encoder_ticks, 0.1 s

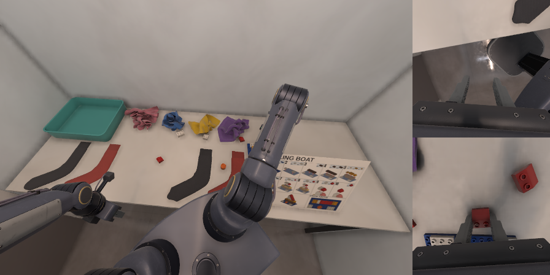R joints 56 52 -14 71 4 41 -35, 290 -664 18, 0 1 -100, -51 -86 0, 31. L joints -29 14 -25 137 -25 35 -27, 293 198 201, 0 0 -100, -80 -60 0, 44. Torso joints 588. Base. Head -33 55. Camera 33 -41 811, 49 -31 -82, -54 -84 0
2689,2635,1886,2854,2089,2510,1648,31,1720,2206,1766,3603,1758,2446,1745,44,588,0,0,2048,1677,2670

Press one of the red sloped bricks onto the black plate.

2689,2636,1886,2853,2088,2510,1649,0,1720,2206,1766,3603,1758,2446,1745,44,588,0,0,2048,1678,2670
